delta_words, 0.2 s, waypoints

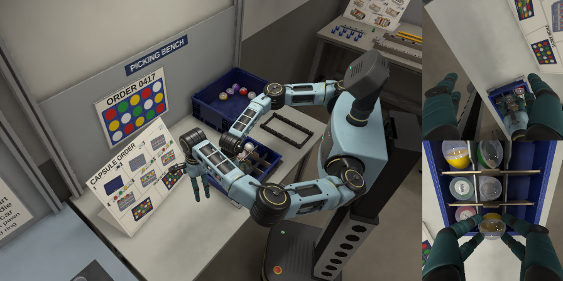R 72 1072 807, 1 100 1, 75 0 -67, 29, tips 19 -23 130, 19 22 130, -19 22 130, -19 -23 130. L -57 911 660, 0 100 0, -40 0 92, 112, tips 19 66 131, 19 -66 131, -19 -66 131, -19 66 131. Base. Camera 1160, 0 72 69, 100 0 0

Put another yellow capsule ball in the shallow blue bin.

R left 1 down 3 tipaway 0 close 15t500507498i500489497m500489497r500512496 L right 0t500500500i500500500m500500500r500500500 B500500500
